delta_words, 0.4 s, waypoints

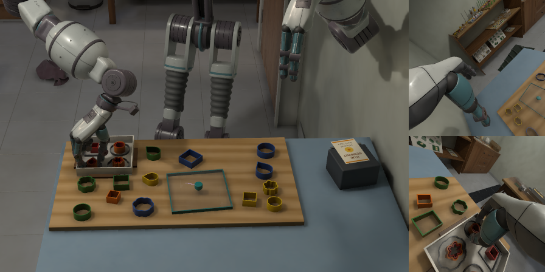R -327 1246 1618, 0 100 0, -87 0 -49, 21, tips 22 29 153, 23 87 155, 9 54 89. L 219 798 1440, 0 100 0, 27 0 96, 119, tips 21 13 152, 30 -130 154, 6 -130 154. Base. Camera 2077, 1 58 81, 100 -1 0

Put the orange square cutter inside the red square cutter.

R up 10 open 4t500497500i499503500m500500504 B500500500
